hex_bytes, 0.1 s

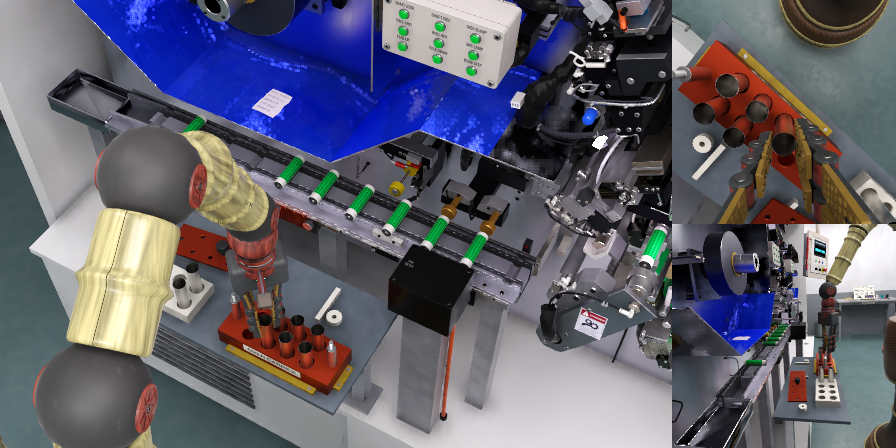R -150 1317 864, 0 100 -1, -97 0 -25, 23. Base. Camera 1428, -2 78 63, 100 2 0

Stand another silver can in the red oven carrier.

7FF7FB854800800800DBC800800800
